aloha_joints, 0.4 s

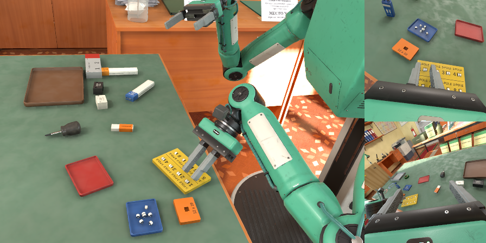R joints 32 23 -13 134 -129 76 22, 547 -104 265, 66 70 -27, 64 -72 -28, 110. L joints 47 46 -65 130 -164 113 96, 525 267 41, 58 42 -69, 58 -81 0, 22. Torso joints 473. Camera 633 820 568, -11 -82 -57, -99 6 10
[0.823, 0.808, -1.138, 2.275, -2.868, 1.967, 1.671, 0.20, 0.556, 0.402, -0.226, 2.346, -2.250, 1.321, 0.376, 1.00, 0.473]

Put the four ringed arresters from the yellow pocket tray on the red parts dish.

[0.821, 0.807, -1.133, 2.265, -2.863, 1.958, 1.668, 0.20, 0.556, 0.402, -0.226, 2.345, -2.250, 1.320, 0.376, 1.00, 0.473]
